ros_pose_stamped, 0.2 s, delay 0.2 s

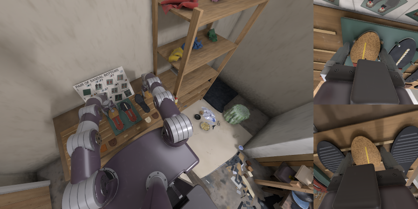R 584 -317 32, 0 0 -100, 1 -100 0, 86. L 578 65 45, 0 1 -100, -1 -100 -1, 94. Base. Camera -4 -21 906, 41 -29 -86, -56 -83 1
right_pose: {position: {x: 0.5837, y: -0.3167, z: 0.0321}, orientation: {x: 1.000, y: 0.003, z: -0.001, w: 0.001}}
right_gripper: {position: 0.0858}
left_pose: {position: {x: 0.5778, y: 0.0651, z: 0.0448}, orientation: {x: -1.000, y: 0.004, z: 0.001, w: 0.003}}
left_gripper: {position: 0.0940}
base: {forward: 0.0000, left: 0.0000, turn_left: 0.000}

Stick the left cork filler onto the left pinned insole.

right_pose: {position: {x: 0.5840, y: -0.3117, z: 0.0499}, orientation: {x: 1.000, y: 0.003, z: -0.002, w: 0.001}}
right_gripper: {position: 0.0759}
left_pose: {position: {x: 0.5762, y: 0.0679, z: 0.0621}, orientation: {x: -1.000, y: 0.004, z: 0.000, w: 0.003}}
base: {forward: -0.0002, left: 0.0001, turn_left: 0.000}
